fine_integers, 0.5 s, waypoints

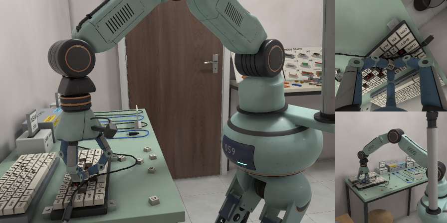R 576 80 899, 0 1 -100, 100 -2 0, 16, tips 0 -16 132, 14 8 132, -14 7 132. Base. Camera 690 659 1173, -48 -85 -23, -87 49 -2
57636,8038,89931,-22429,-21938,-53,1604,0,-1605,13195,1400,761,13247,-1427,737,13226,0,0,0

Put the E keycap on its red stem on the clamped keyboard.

59923,6974,89657,-25732,-18058,-214,65,0,-1488,13147,1096,663,13104,-1115,646,13076,15,-2,-2
